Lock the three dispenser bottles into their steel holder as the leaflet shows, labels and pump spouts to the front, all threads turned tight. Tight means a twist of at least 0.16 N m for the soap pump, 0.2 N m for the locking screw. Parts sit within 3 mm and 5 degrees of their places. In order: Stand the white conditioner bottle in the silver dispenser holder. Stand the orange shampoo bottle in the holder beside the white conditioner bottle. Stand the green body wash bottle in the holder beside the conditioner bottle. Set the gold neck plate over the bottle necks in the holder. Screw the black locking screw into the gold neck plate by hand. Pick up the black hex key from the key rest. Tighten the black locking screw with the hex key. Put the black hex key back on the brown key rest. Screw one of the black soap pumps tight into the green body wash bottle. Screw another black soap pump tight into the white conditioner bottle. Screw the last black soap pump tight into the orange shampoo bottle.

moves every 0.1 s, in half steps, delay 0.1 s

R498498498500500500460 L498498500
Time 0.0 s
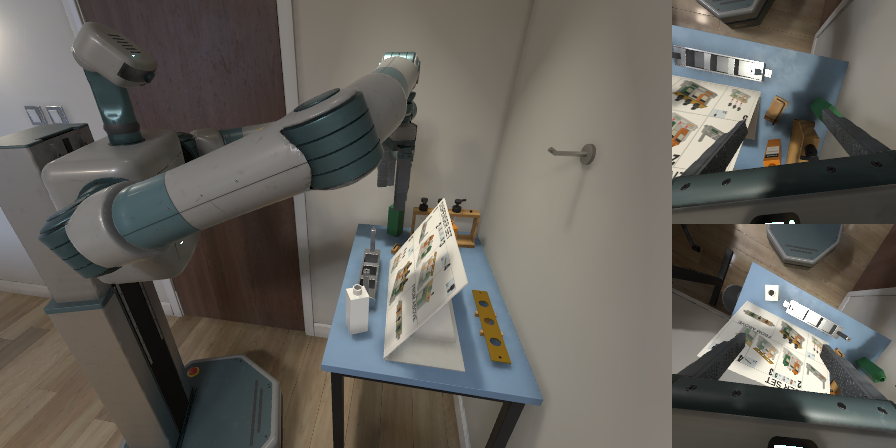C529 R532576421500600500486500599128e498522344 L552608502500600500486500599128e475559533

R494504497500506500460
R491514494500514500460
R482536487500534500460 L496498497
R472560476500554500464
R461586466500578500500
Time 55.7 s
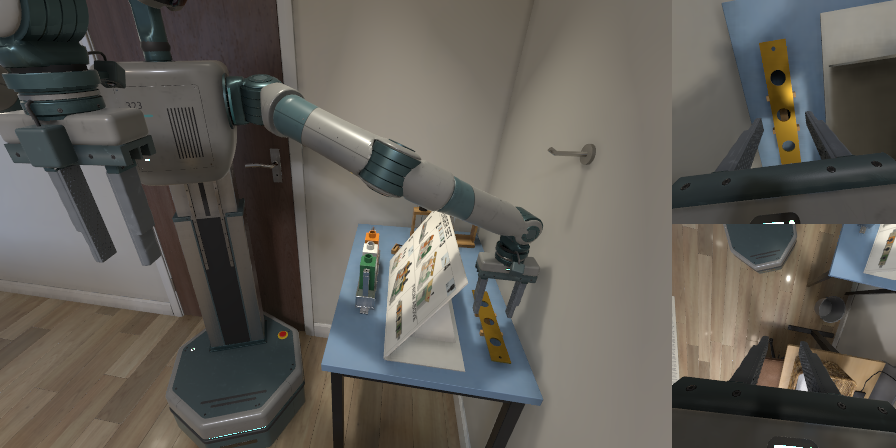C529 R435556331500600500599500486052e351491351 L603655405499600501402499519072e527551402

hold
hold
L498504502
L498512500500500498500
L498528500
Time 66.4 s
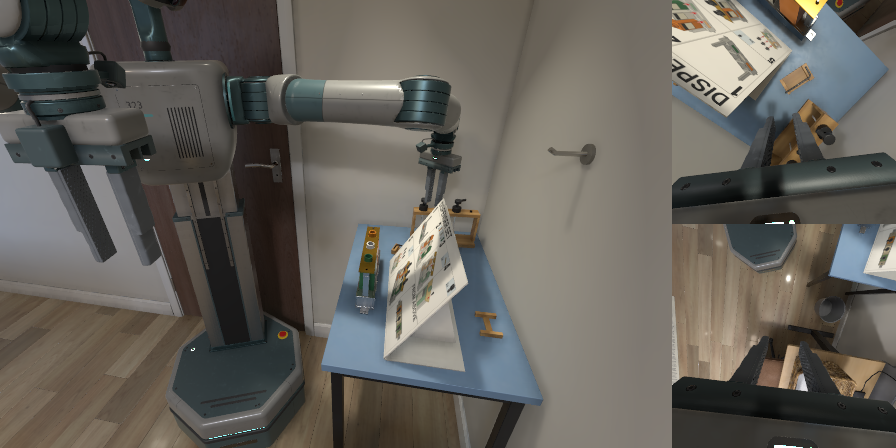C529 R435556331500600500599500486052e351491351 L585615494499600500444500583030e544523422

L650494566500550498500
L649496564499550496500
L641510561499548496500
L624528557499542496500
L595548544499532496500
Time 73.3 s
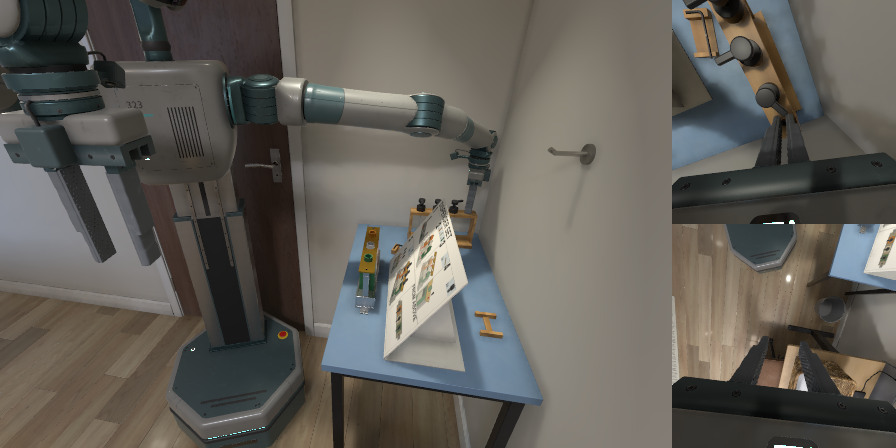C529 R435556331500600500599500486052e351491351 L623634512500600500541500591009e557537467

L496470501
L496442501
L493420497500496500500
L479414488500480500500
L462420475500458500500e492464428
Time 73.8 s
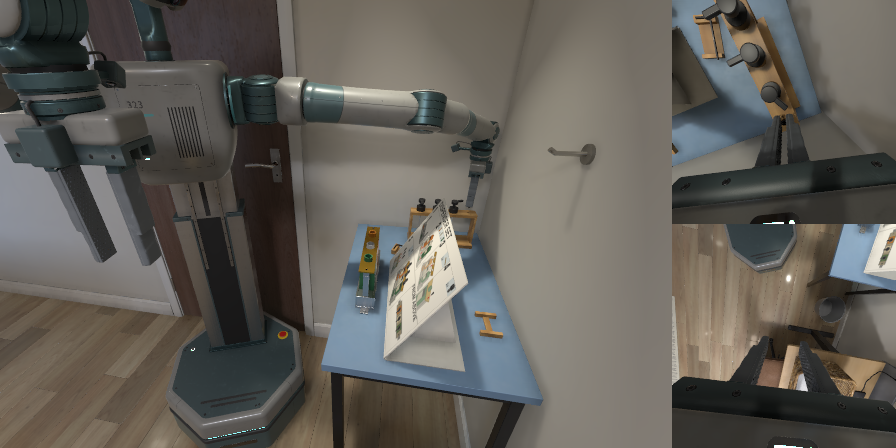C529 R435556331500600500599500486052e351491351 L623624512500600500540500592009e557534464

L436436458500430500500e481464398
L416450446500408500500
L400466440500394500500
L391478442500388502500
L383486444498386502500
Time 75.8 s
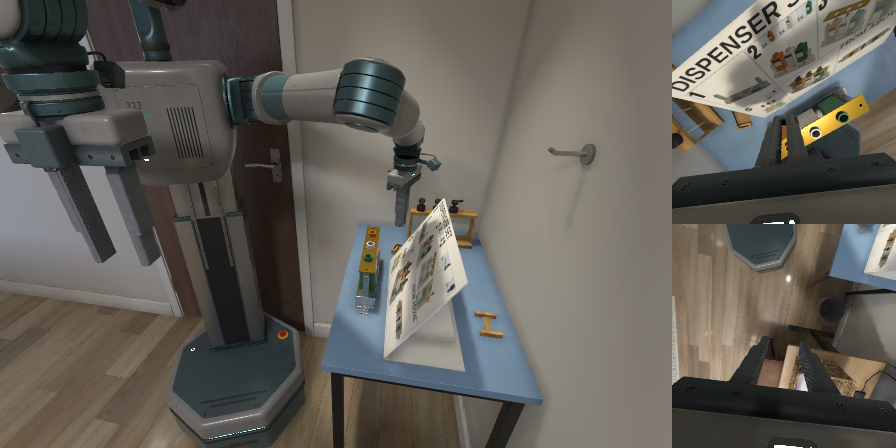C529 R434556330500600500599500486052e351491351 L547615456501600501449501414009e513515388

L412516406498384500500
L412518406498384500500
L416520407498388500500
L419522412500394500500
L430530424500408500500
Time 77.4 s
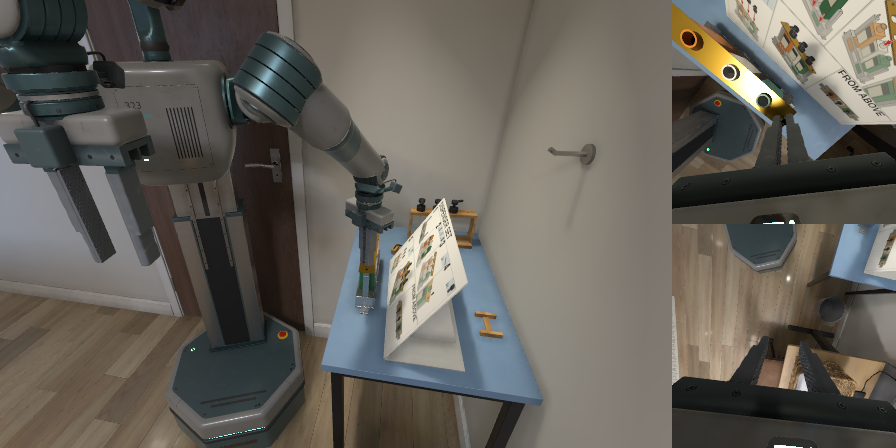C529 R434556330500600500599500486052e351491352 L520628425500600500564500423009e480508373

L498510502
L496510503
L496510503
L498508502
L498508502
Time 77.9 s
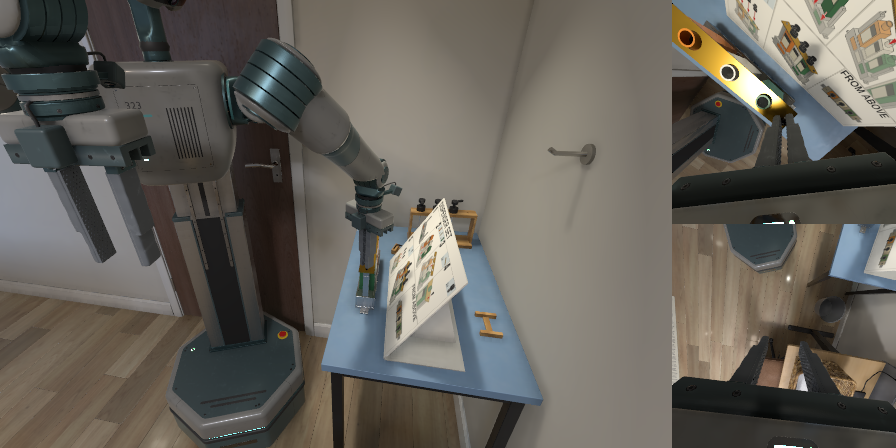C529 R434556330500600500599500486052e351491352 L520630426500600501564501423009e479510372

L498508502
L498508502
L498508500
L496506503
L498498502500500500500
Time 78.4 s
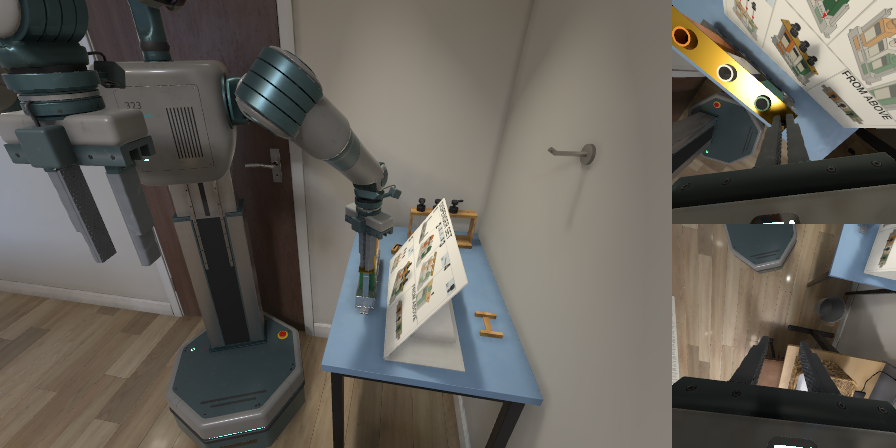C529 R434556331500600500599500486052e351491352 L520632426501600501564500423009e480512372

hold
hold
hold
hold
hold
hold
L498500502
hold
L498502502
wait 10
L498504502500508500500
L498504502500544500500
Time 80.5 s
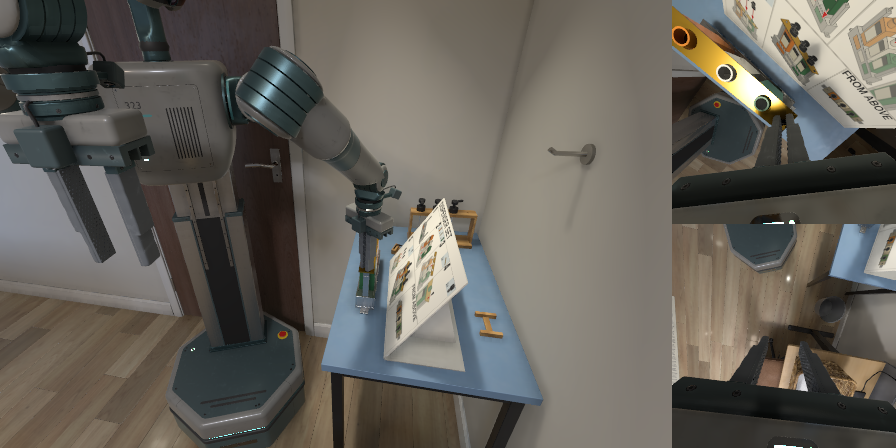C529 R434556330500600500599500486052e351491352 L520632426501600501564500423009e480512372

L498504502500588500500
L498502502502622502500
L496502503502638502500e448572484
L496502503502644502500
L496502503500644500500
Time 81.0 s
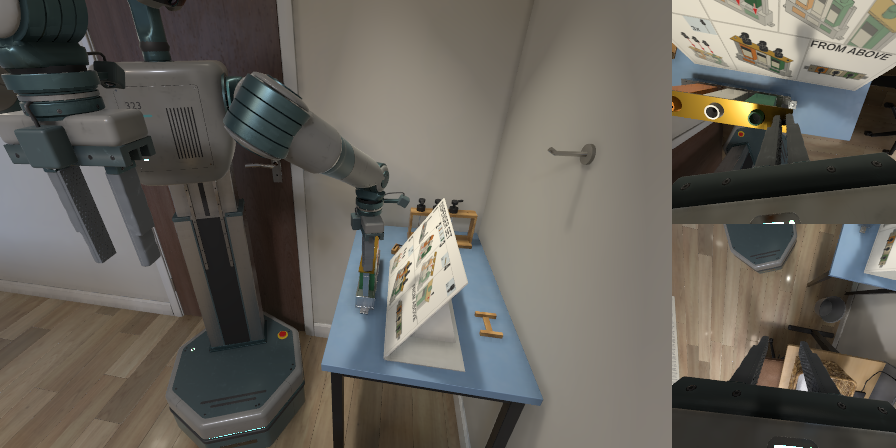C529 R434556330500600500599500486052e351491352 L521632425500600501502501400008e475520370

L496502503500644500500
L497502505502644500500
L497502505502644500500
L497502505502644502500
L497502505502644502500
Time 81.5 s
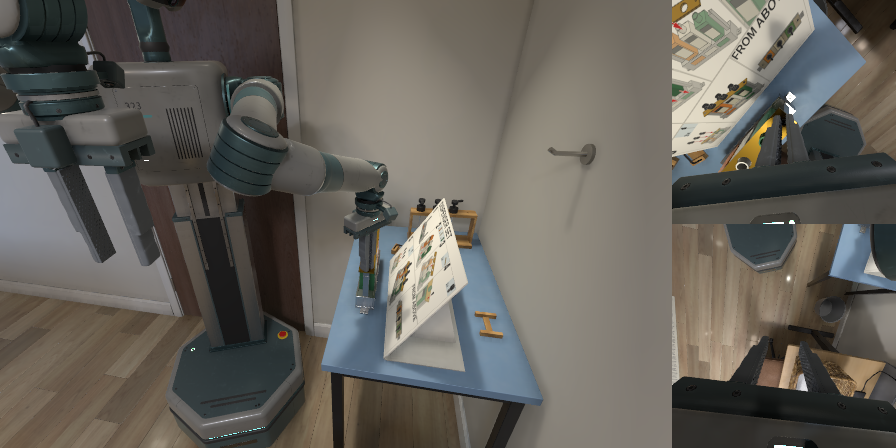C529 R434556330500600500599500486052e351491352 L520632425501600500416501445008e466533368

L499502504502644502500e460576506
L499502504502644500500
L499502504502644500500
L499502504502646500500
L499502504502646500500
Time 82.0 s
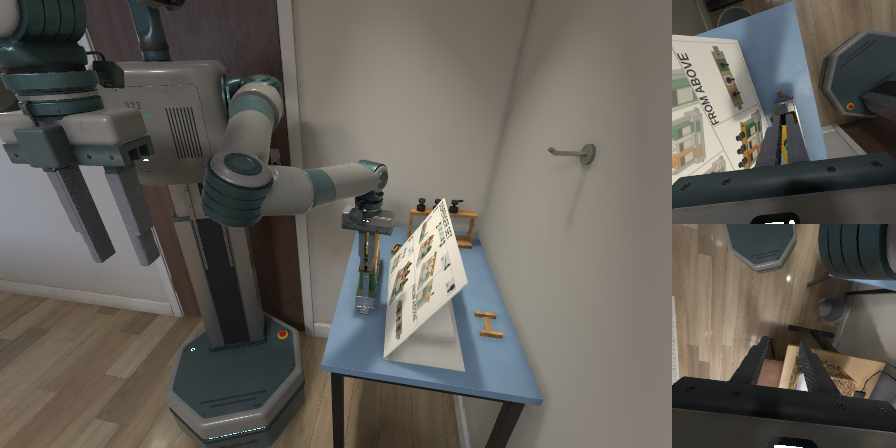C529 R434556330500600500599500486052e351491352 L520632425501600500409500541008e459548369

L501502504502644502500
L501502504502644500500
L501502504502644500500
L501502504502644500500
L501502504502644500500
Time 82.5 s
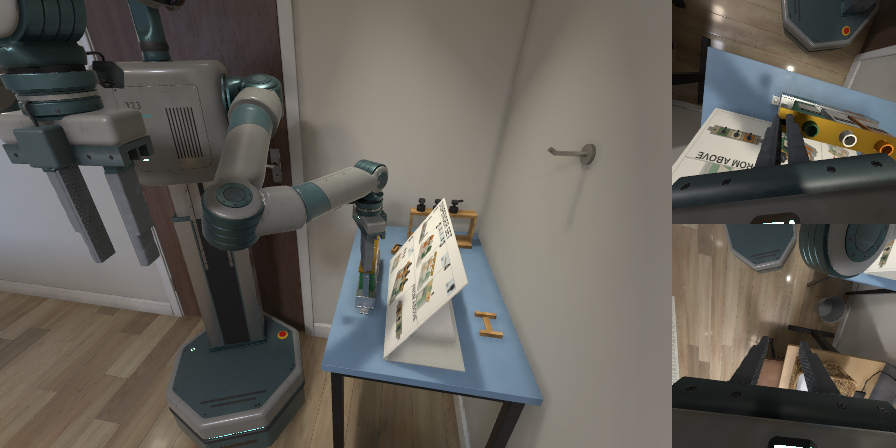C529 R434556330500600500599500486052e351491352 L520632425500600500487500599009e454561373

L501502504502644500500
L501502504502644500500
L501502504502644500500
L500502502502646500500e482566534
L500502502502646500500
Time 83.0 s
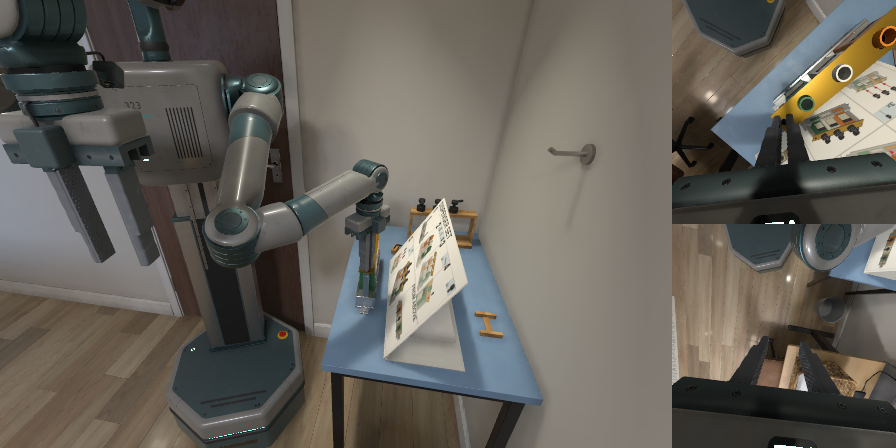C529 R434556330500600500599500486052e351491352 L520632426500600501577499564009e451575378

L500502502502646500500
L500502502502636500500
L500502502500600500500
L500502502500556500500
hold
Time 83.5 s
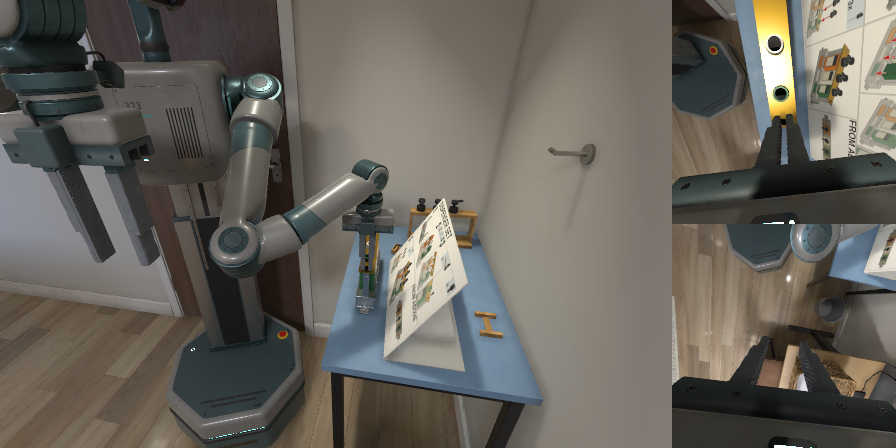C529 R434556331500600500599500486052e351491352 L520632426501600501598500480009e449588386

hold
hold
hold
L500498502
hold
hold
hold
L498498502
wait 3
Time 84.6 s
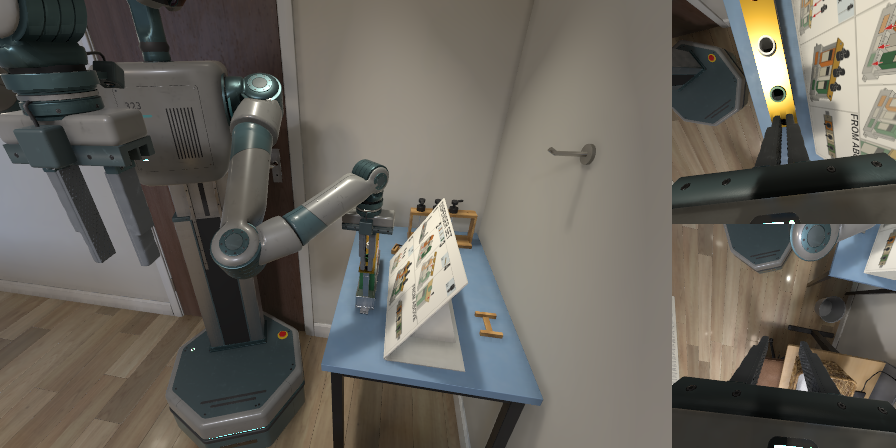C529 R434556330500600500599500486052e351491352 L520632426500600501597500475009e449590387

L498498502500500500510
L498498502500500500508
hold
hold
L498498500500490500500
L498500500500450498500
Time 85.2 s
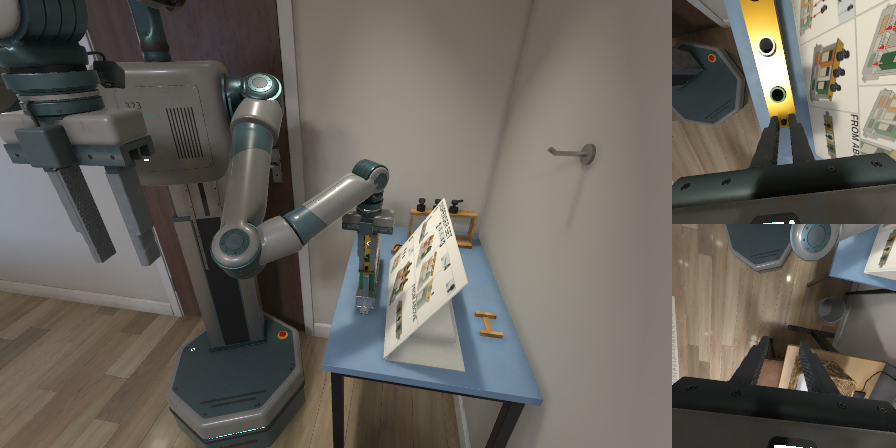C529 R434556331500600500599500486052e351491352 L520632426500600501597500475017e449590387

L498502502500408498500
L498502502500376498500
L498500502500362498500
L498498500500358498500
L498496502500356498500e506426460
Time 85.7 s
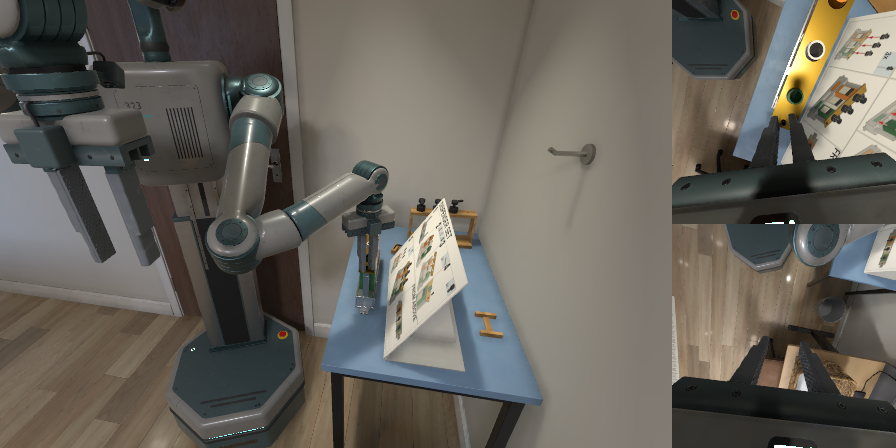C529 R434556330500600500599500486052e351491352 L520633426501600501590499543017e450582382

L498496502498356498500
L498496502498356498500
L498498502498356500500
L498498500500356500500
L498498500500356500500
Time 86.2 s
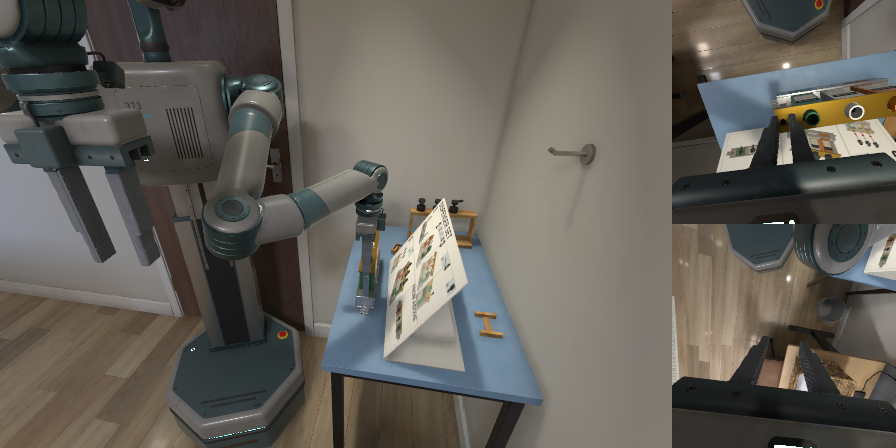C529 R434556330500600500599500486052e351491352 L520633426501600500510500600017e453568375

L498496500500358498500
L498496502500358498500
L496496503500358498500
L498498502498356498500
L498498502498356498500
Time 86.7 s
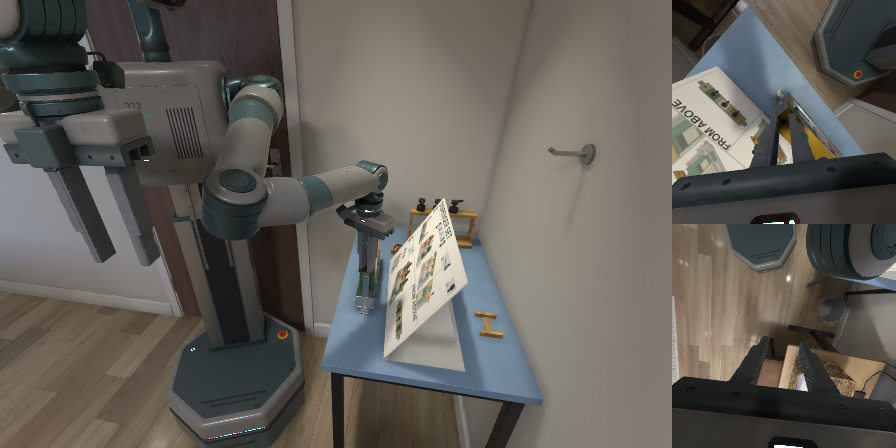C529 R434556330500600500599500486052e351491352 L520633426501600501421500561017e457555371

L498498502498356498500
L498498500500356500500
L498496500500356500500
L498496500500356500500
L496496503500356498500
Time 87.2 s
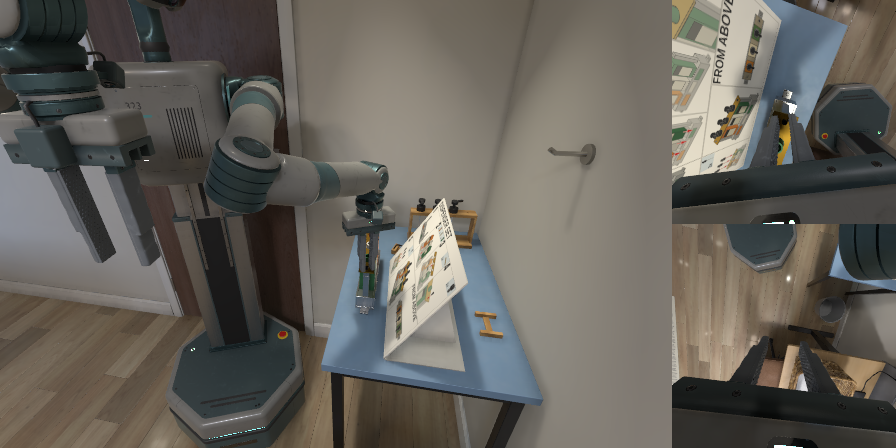C529 R434556330500600500599500486052e351491352 L521633426500600501407501464017e463541369

L496498503500356498500
L498498502500358498500
L498498502500358498500
L498496502500358498500
L498496500500366498500
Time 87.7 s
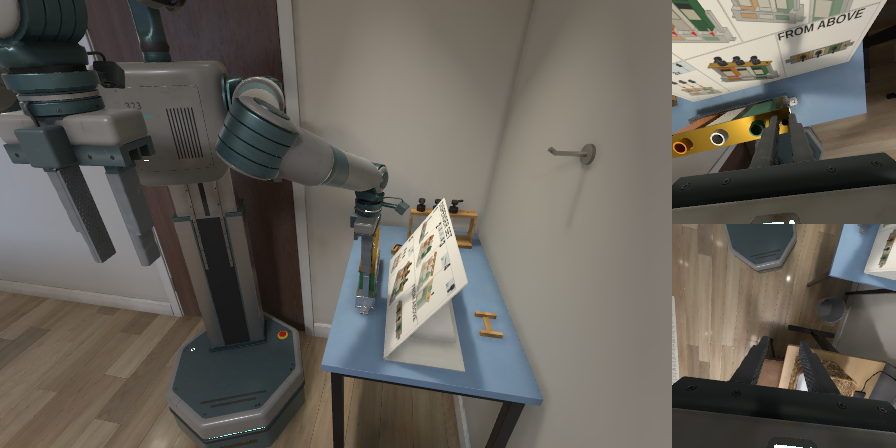C529 R434556330500600500599500486052e351491352 L521633426501600501481501402017e470527369

L498496500500406500500
L496498501500450500500
L496498503500482500500
hold
hold
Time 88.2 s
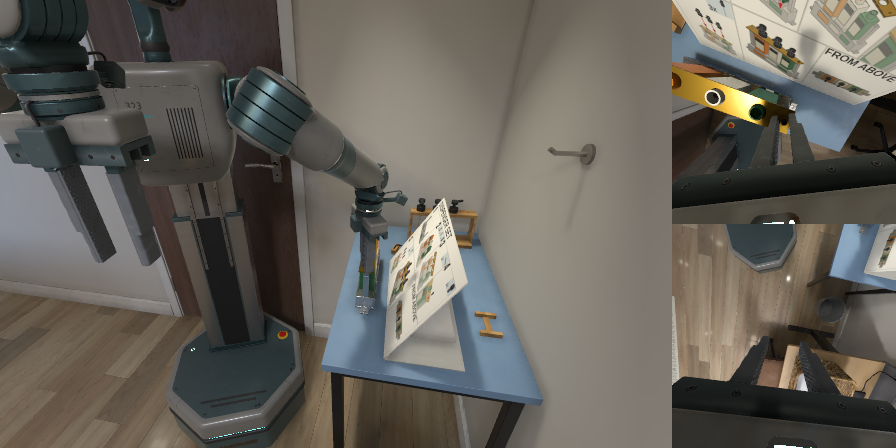C529 R434556331500600500599500486052e351491352 L520632426501600501532501405017e476518370

L498498502500500500483
hold
hold
hold
L498498502500512500500
L498498502500550500500e474528491
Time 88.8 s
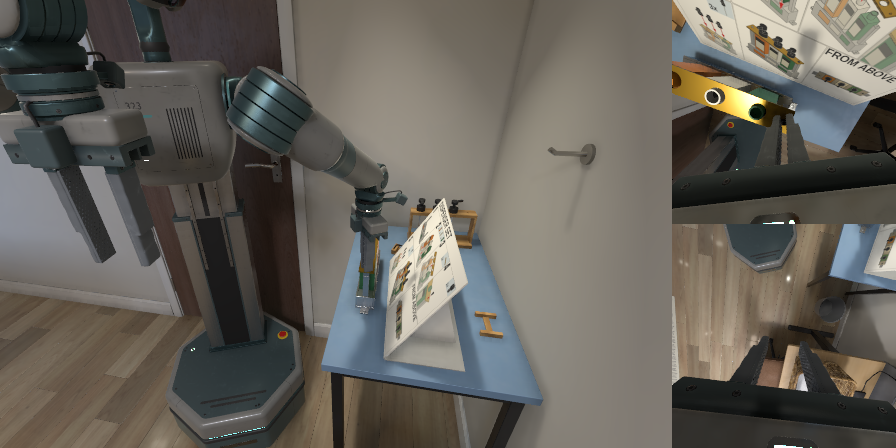C529 R434556330500600500599500486052e351491352 L520632425500600501533501405008e476518370

L498498502500594500500
L498498502500626500500
L498498502502642500500
L498498502502646500500
L499498504502646500500
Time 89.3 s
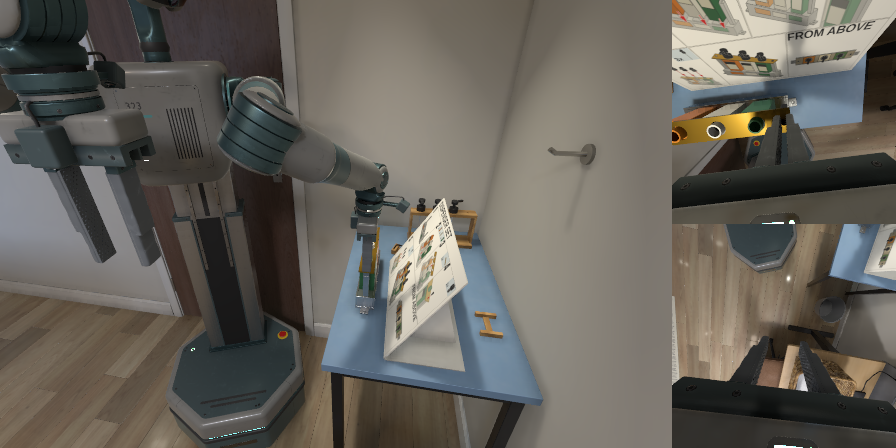C529 R434556330500600500599500486052e351491352 L520632425500600500473501404009e471527369

L499498504502646500500
L499498504502646500500
L499498504502648502500
L499498504502648502500
L499498504502648502500
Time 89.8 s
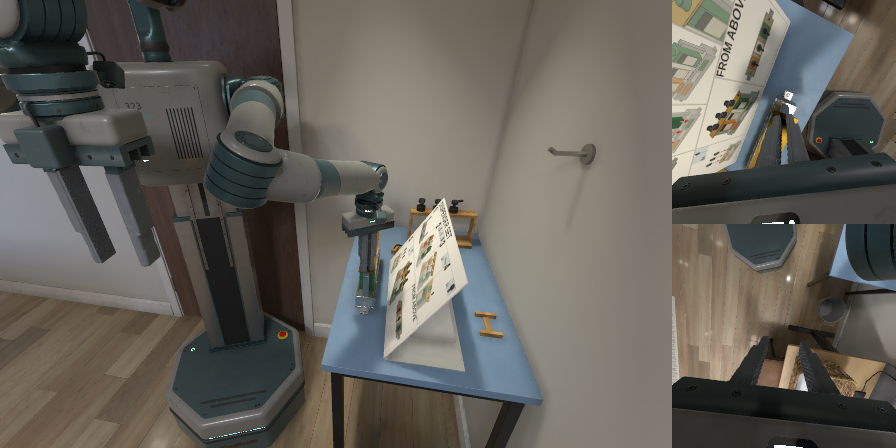C529 R434556330500600500599500486052e351491352 L520633425501600501404501473009e463540368

L499498504502646500500e462574512
L499498504502646500500
L501498504502646500500
L501498504502646500500
L501498504502646500500
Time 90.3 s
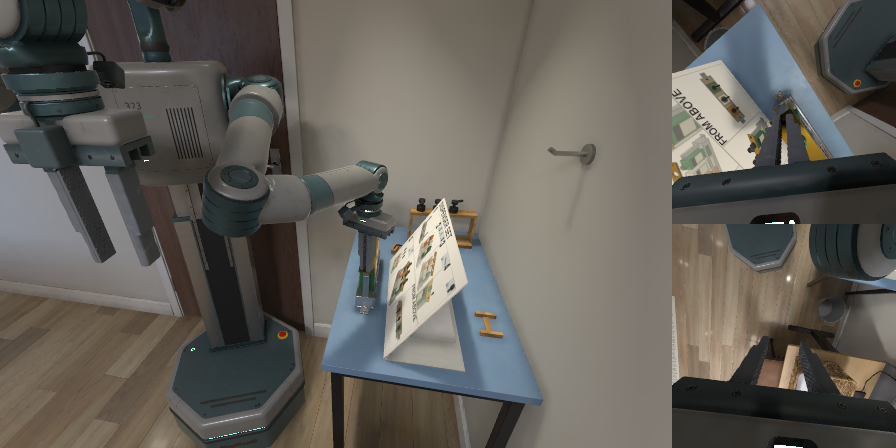C529 R434556330500600500599500486052e351491352 L520633425500600501427500569009e457554371

L501498504502646500500
L501498504502648500500
L501498504502648500500
L501498504502648500500
L501498504502646500500
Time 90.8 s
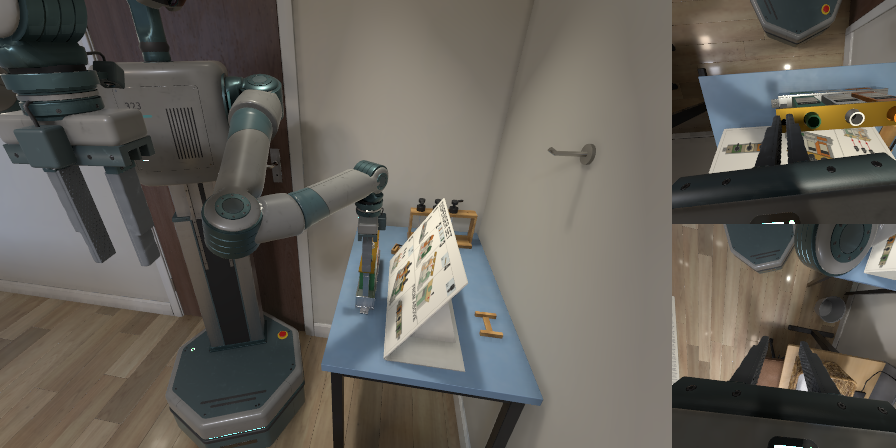C529 R434556330500600500599500486052e351491352 L520633425500600500521500598009e453568375

L501498504502646500500
L500498502502646500500e485564536
L500498502502646500500
L500498502502648500500
L500498502502648500500
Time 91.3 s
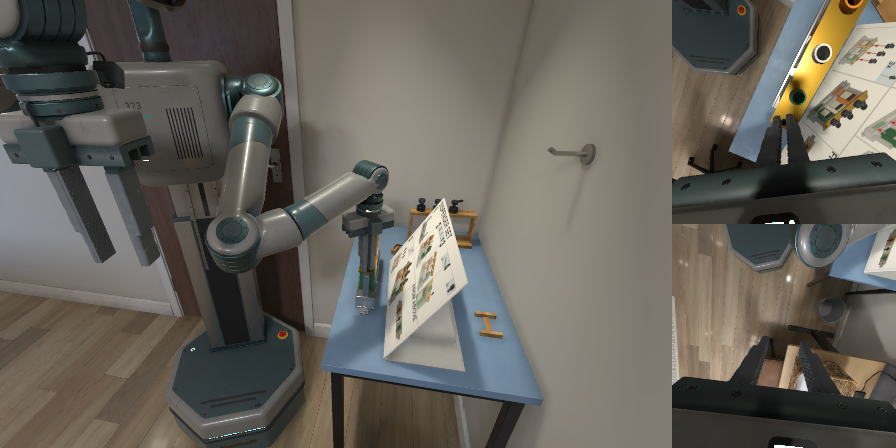C529 R434556330500600500599500486052e351491352 L520633426500600501595500532009e450582382

L500498502500648500500
L500498502500636500500e495562546
L498498502500596500500
hold
L498498502500520500500
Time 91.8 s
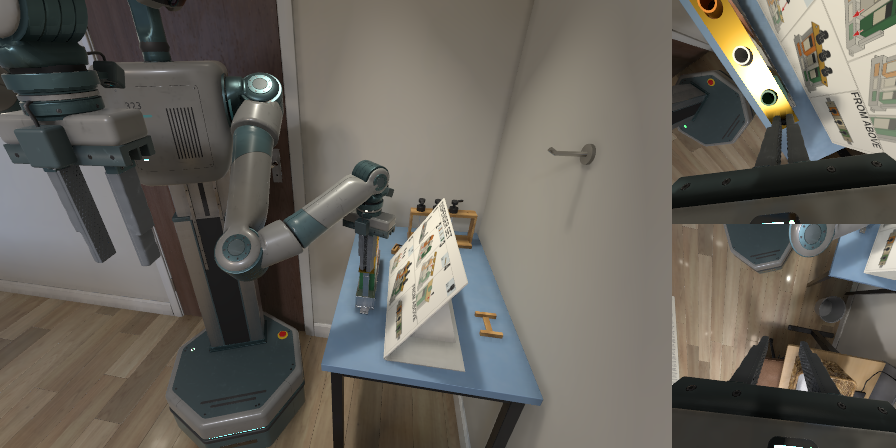C529 R434556331500600500599500486052e351491352 L520633425500600501581500441009e449595391

hold
hold
L498498502500502500510
L498498502500500500508
hold
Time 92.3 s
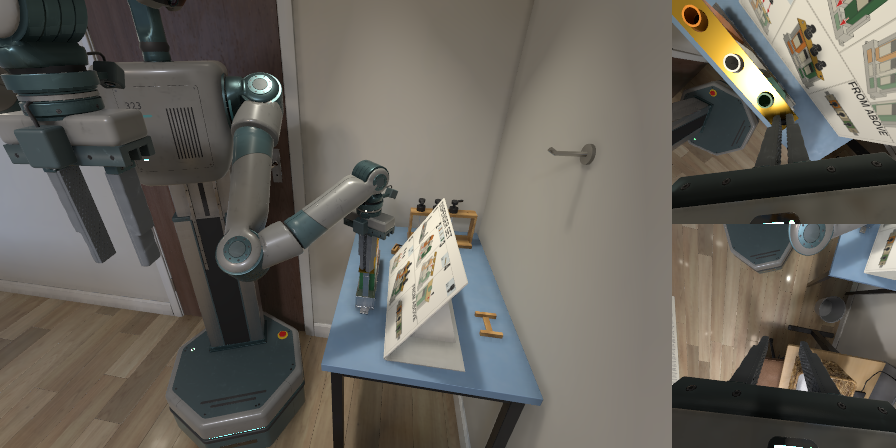C529 R434556330500600500599500486052e351491352 L520633426500600501575500434013e449596392

hold
hold
L498498502500472498500
L498498502500428498500
L498498502500388498500
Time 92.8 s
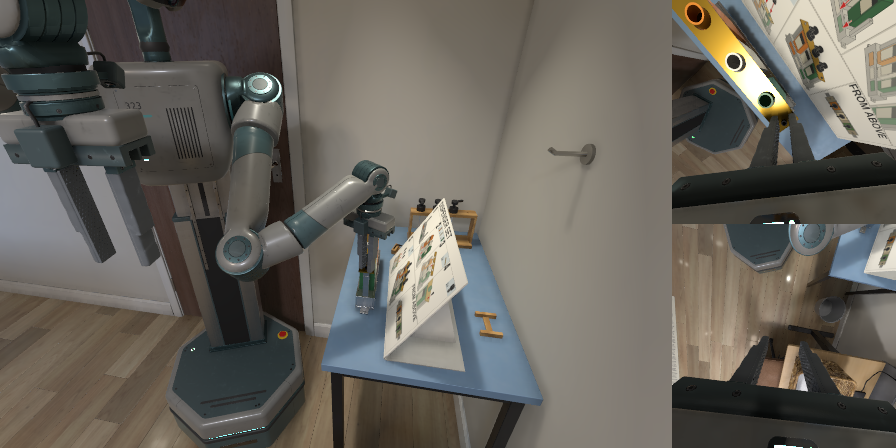C529 R434556330500600500599500486052e351491352 L520633426501600501580500440017e449596392

L498498502500366498500
L498498500500360500500
L498498500500358500500e502424451
L498496502500358500500
L498496502500356498500
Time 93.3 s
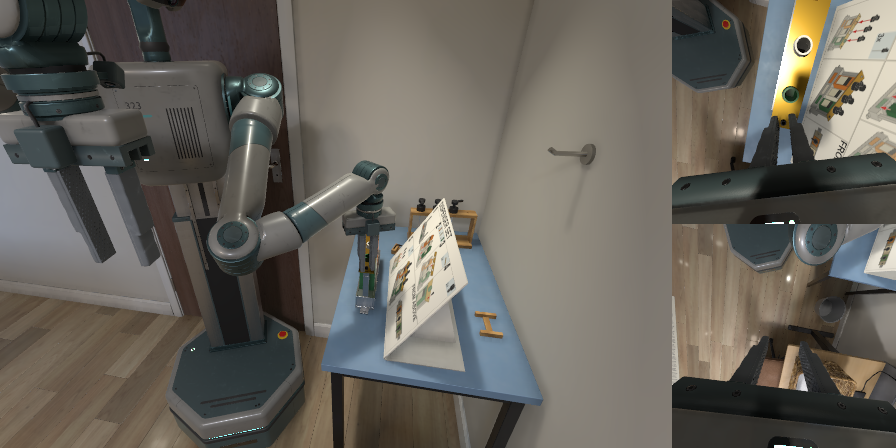C529 R434556330500600500599500486052e351491352 L520633426500600501596499529017e450584383

L496496503500356498500
L496498501500356498500
L498498500500356498500
L498498502500356500500
L498498502500356500500
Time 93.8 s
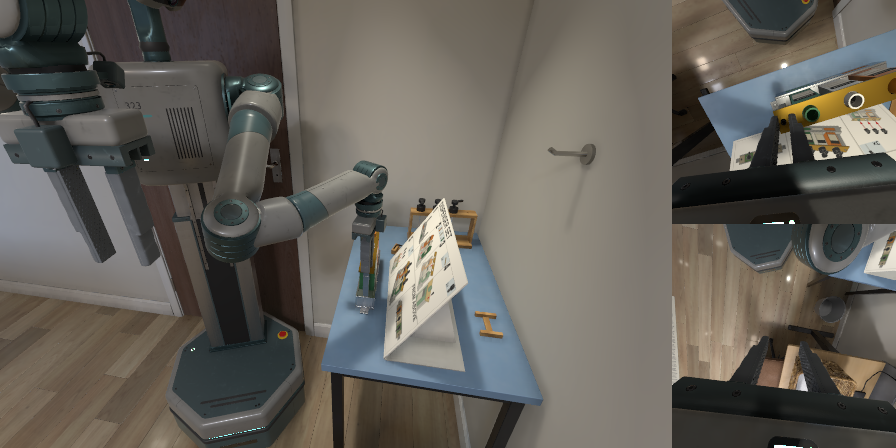C529 R434556330500600500599500486052e351491352 L520633426501600501526499597017e452570376

L498496502500358498500
L498496502500358498500
L498496502500356498500
L498498502498356498500
L498498500498356498500
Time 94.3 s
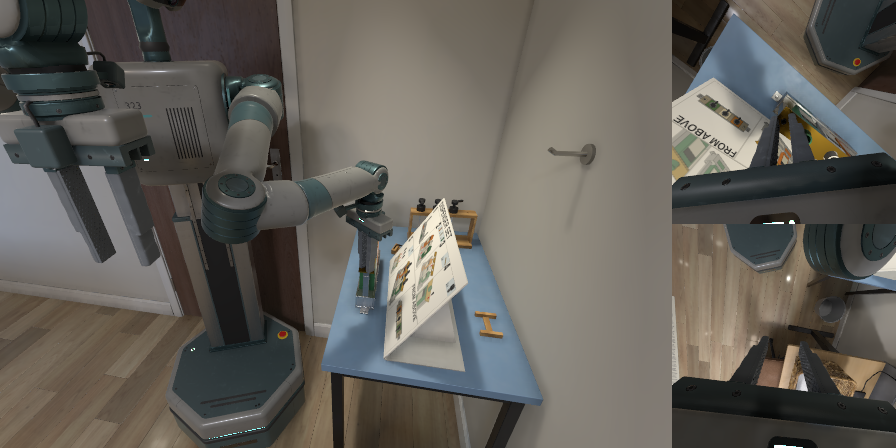C529 R434556330500600500599500486052e351491352 L520633426501600501431500573017e456557371

L498498502500356498500
L498498502500356498500
L498498502500358498500
L498496500498358498500
L498496500498356498500
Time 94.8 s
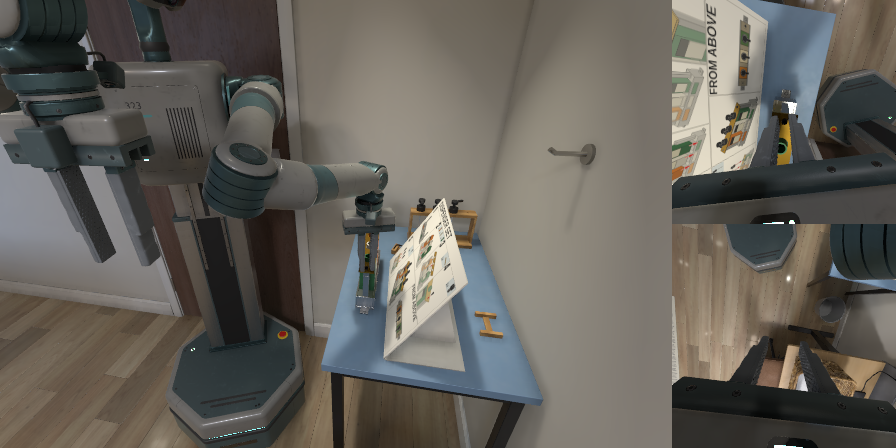C529 R434556330500600500599500486052e351491352 L521633426501600501402501480017e461543369

L498496500498356498500
L496498503500356500500
L496498503500356500500
L496498503500356500500
L498498500500358498500
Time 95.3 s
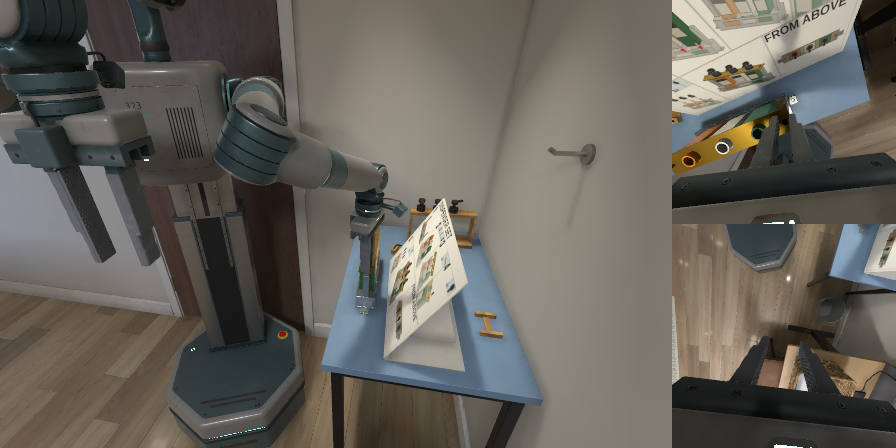C529 R434556330500600500599500486052e351491352 L520633426501600501466501406017e469529369

L498498502500386498500
L498496502500430498500
L496496503500468500500
hold
hold
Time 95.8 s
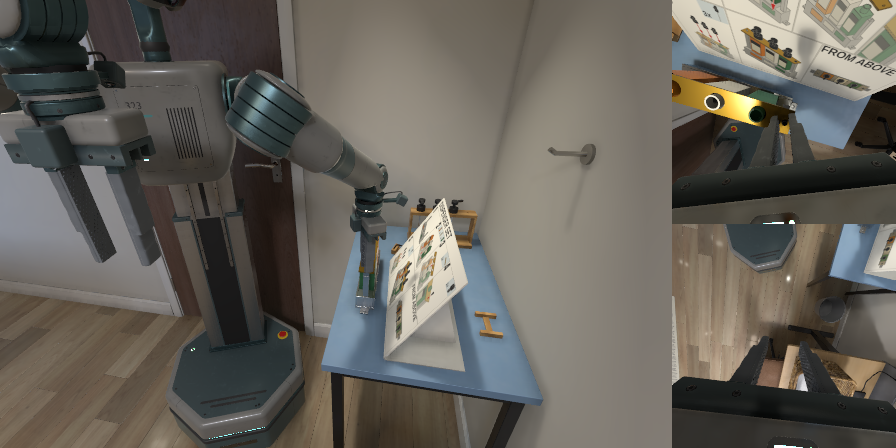C529 R434556331500600500599500486052e351491352 L521633426501600501527501404017e475519370

L498498500500500500483
hold
hold
hold
hold
L498498502500530500500
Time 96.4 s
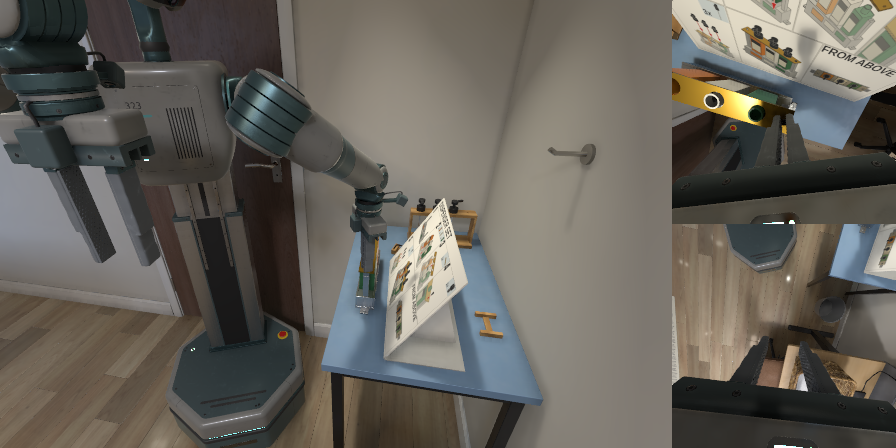C529 R434556330500600500599500486052e351491352 L520633425501600501527501404008e476519370

L498498502500574500500
L498498502500614500500e457560488
L496498503502636500500
L496498503502642500500
L497498505502644500500
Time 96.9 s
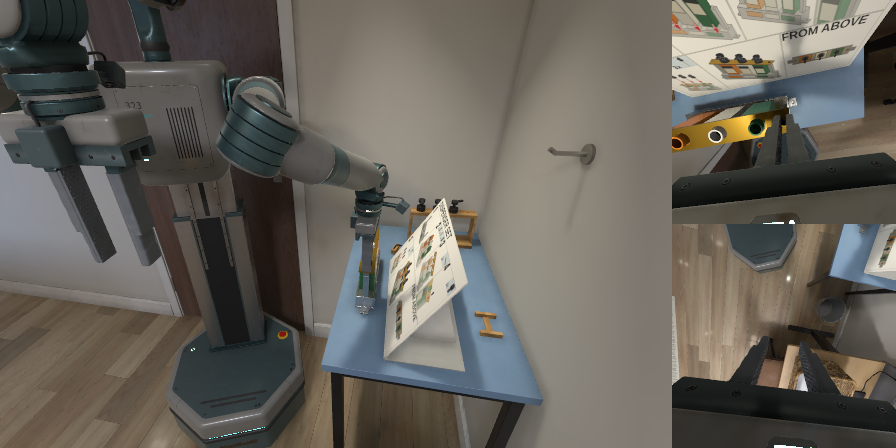C529 R435556330500600500599500486052e351491352 L521633425501600501467501406008e471526369

L497498505502644502500
L499500504502646502500
L499500504502646502500
L499500504502646502500
L499500504502646500500
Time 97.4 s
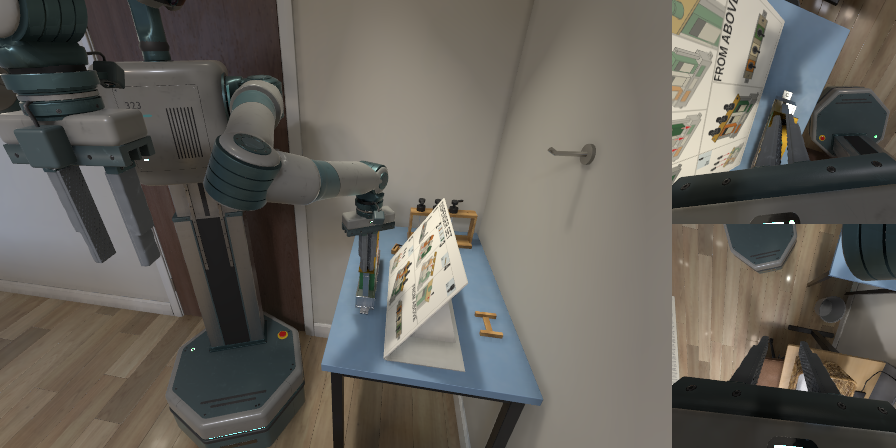C529 R434556330500600500599500486052e351491352 L520633425500600501402501479008e463540368

L499500504502646500500
L499500504502646500500
L501500504502646500500
L501500504502646502500
L501500504502644502500
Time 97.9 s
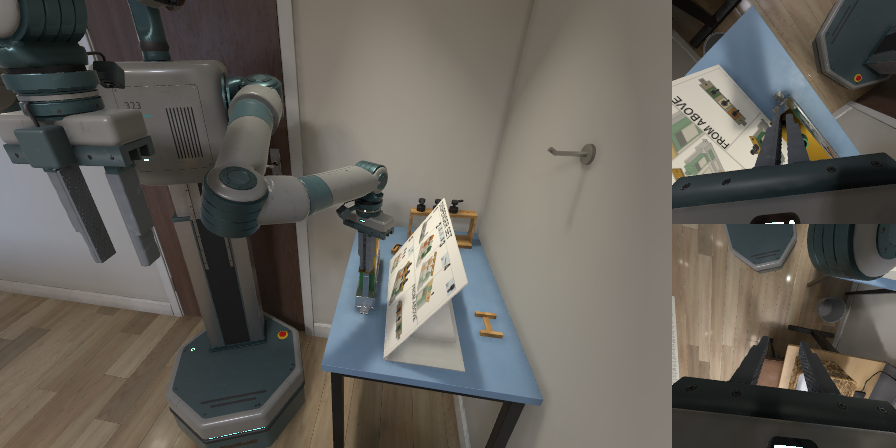C529 R434556330500600500599500486052e351491352 L520633425501600500432500573009e457553370

L501500504502644500500
L501500504502646500500
L501500504502646500500
L501500504502646500500
L501500504502646500500
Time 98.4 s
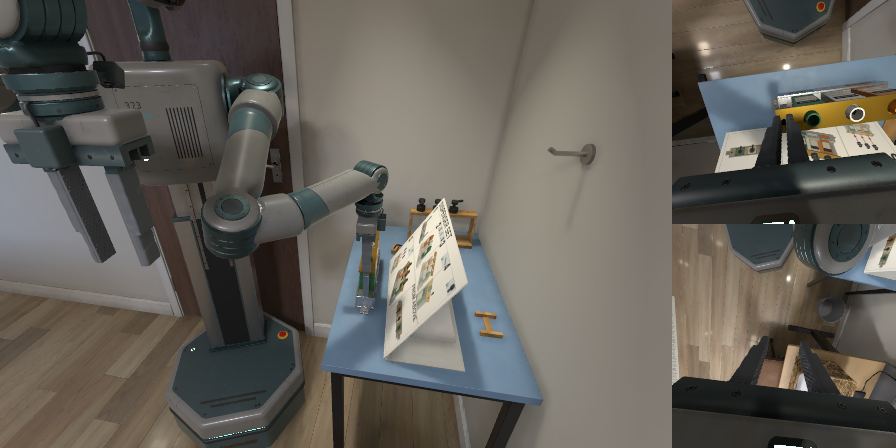C529 R434556330500600500599500486052e351491352 L520633425500600501528499596009e452567375

L501500504500646500500
L500500502500646500500
L500500502502646500500e487566537
L500500502502646500500
L500500502502646500500
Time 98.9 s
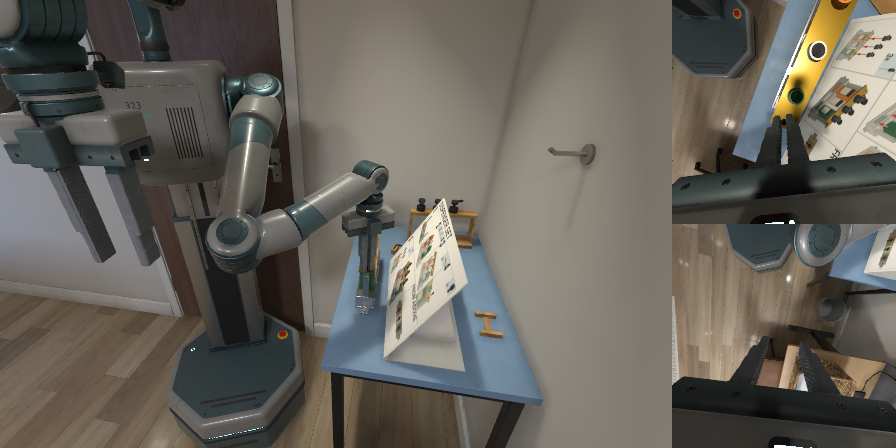C529 R434556331500600500599500486052e351491352 L520633426500600501597500526009e450581382

L500500502500644500500
L500500502500644500500
L498500502500616500500
L498500502500574500500
hold
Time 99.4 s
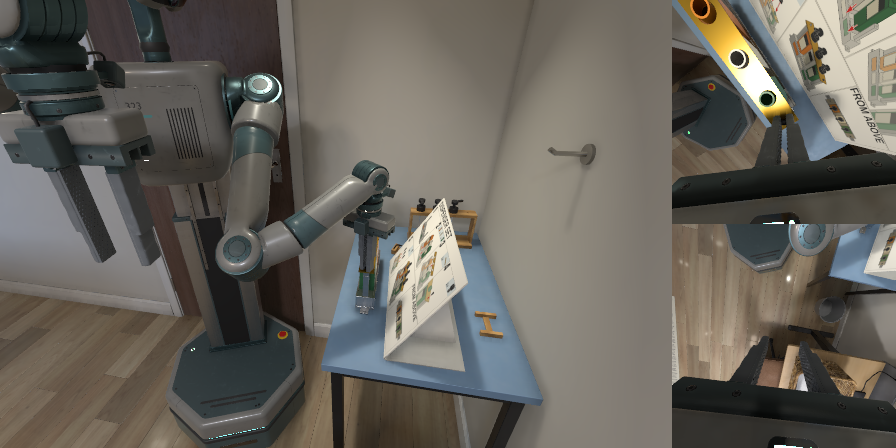C529 R434556331500600500599500486052e351492352 L520633426500600501577500436009e449596392

hold
hold
hold
L498500502500500500510
L498500502500498500508
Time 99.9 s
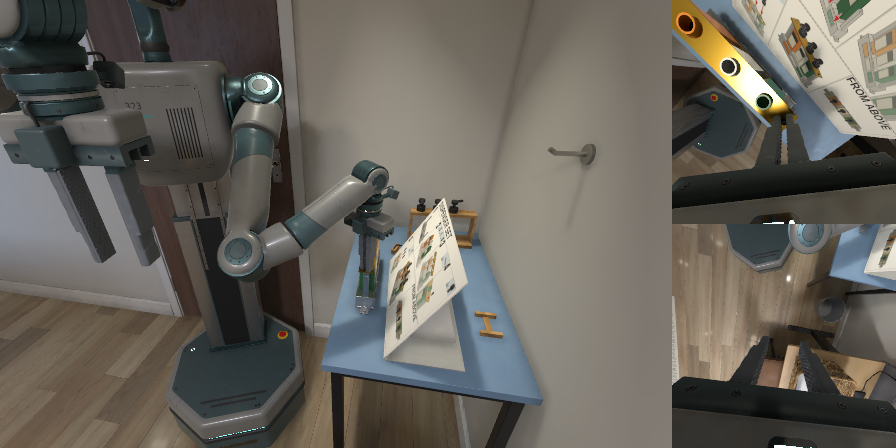C529 R434556330500600500599500486052e351492352 L520633426501600501571500430009e449598393

hold
hold
L498496502500490500500e496486489
L500496502500450498500
L500498502500406498500
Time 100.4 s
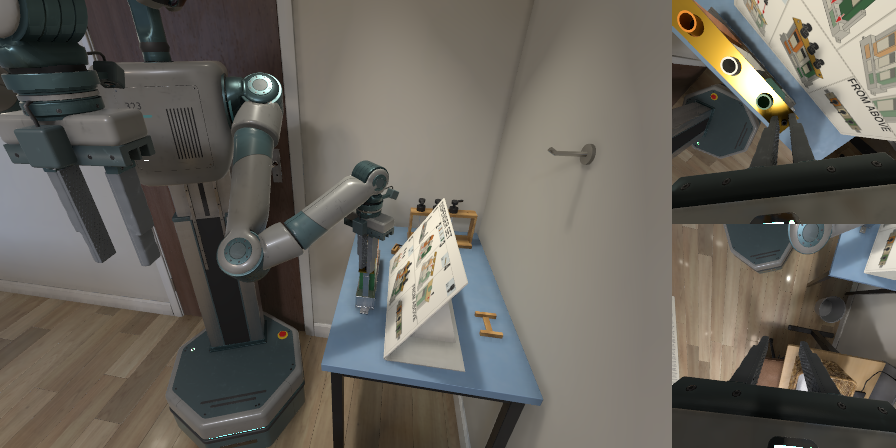C529 R434556331500600500599500486052e351492352 L520633426500600501573500432017e449598393

L498498500500374498500
L498498500500360500500
L496498501500356500500
L498498502500356498500e503424453
L498498502500356498500
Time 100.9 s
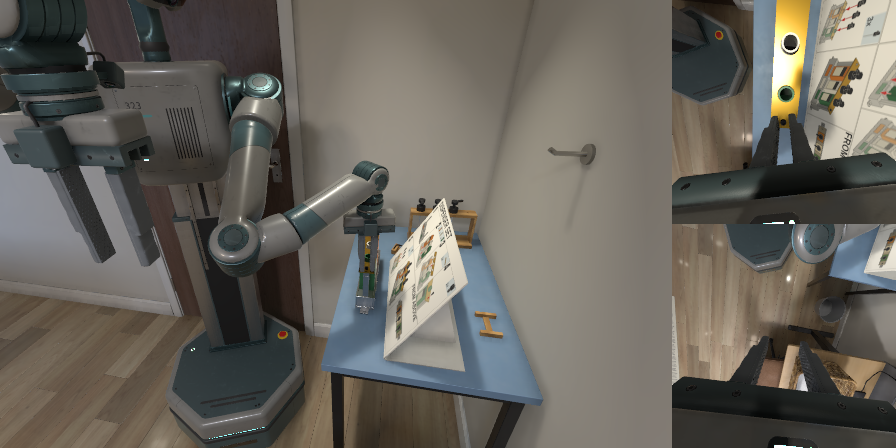C529 R434556330500600500599500486052e351491352 L520633426500600501599500514017e449586385

L498498502500356498500
L498498502500356500500
L498498502500354500500
L498498500500354498500
L498498500500354498500
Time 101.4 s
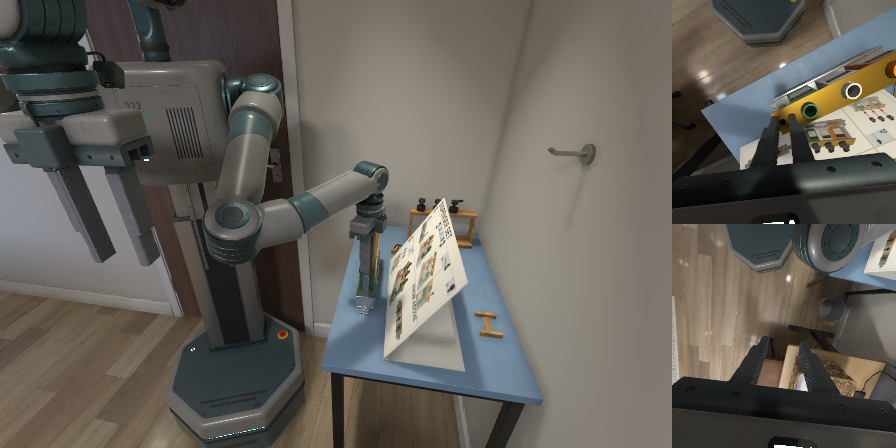C529 R434556330500600500599500486052e351491352 L520633426500600501539499592017e452572377

L498498502500356498500
L498498502500356498500
L498498502500356498500
L498498500500356498500
L498498500498356498500
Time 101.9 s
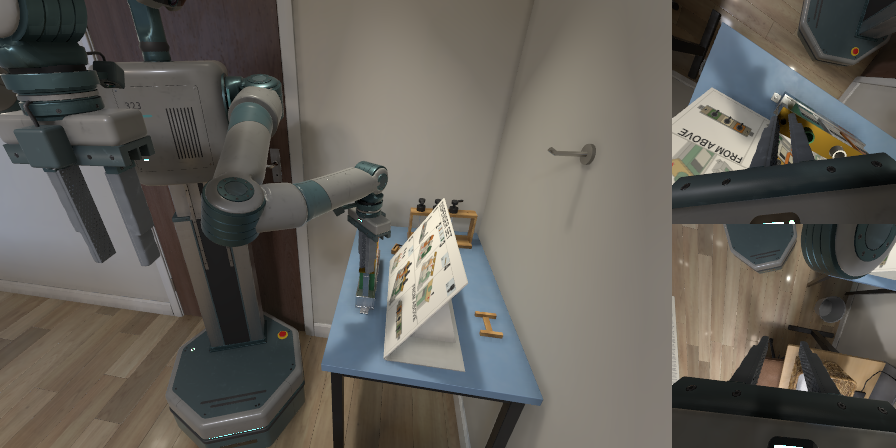C529 R434556330500600500599500486052e351491352 L520633426501600501442500581016e455558372

L498498500498354498500
L500498502498354498500
L500498502498354498500
L498498500500356498500
L498498500500356500500
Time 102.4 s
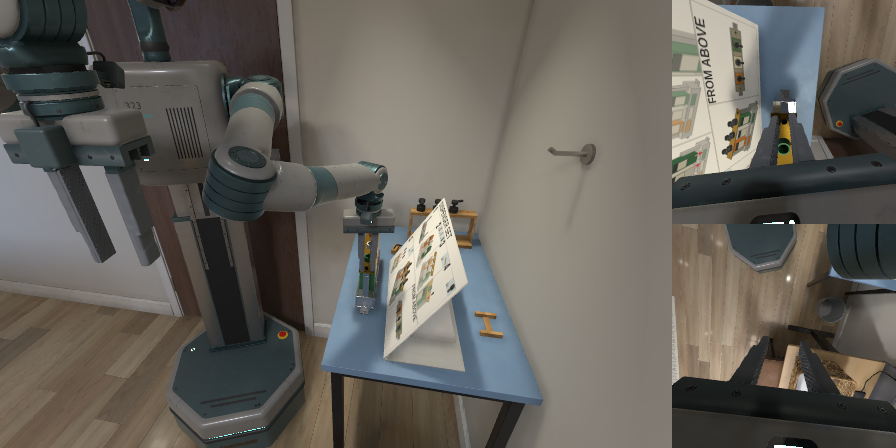C529 R434556331500600500599500486052e351491352 L520633426501600501400501492017e461545369

L496498501500356500500
L498498502500354498500
L498498502500354498500
L498498502500356498500
L498498502498356498500
